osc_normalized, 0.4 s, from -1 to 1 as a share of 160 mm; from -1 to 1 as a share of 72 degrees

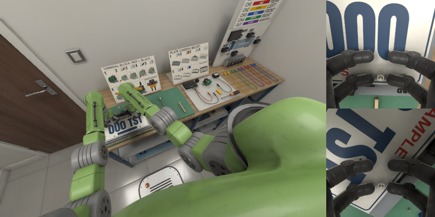R 575 5 55, -5 7 -100, 81 59 0, 17, tips 18 -16 131, 18 17 130, -18 16 130, -18 -17 130. L 567 168 55, -8 0 -100, -2 100 0, 17, tips 18 16 131, 18 -16 131, -18 -17 131, -18 16 131. Base. Camera 100 -27 759, 52 -22 -82, -39 -92 0

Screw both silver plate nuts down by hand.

[-0.039, -0.084, -0.001, 0.004, 0.006, 0.680, 0.73, 0.000, 0.000, 0.000, 0.000, 0.000, 0.000, 0.000, 0.000, 0.000, 0.000, 0.000, 0.000, 0.047, -0.080, -0.005, 0.005, 0.002, 0.684, 0.74, 0.000, 0.000, 0.000, 0.000, 0.000, 0.000, 0.000, 0.000, 0.000, 0.000, 0.000, 0.000, 0.000, 0.000, 0.000]
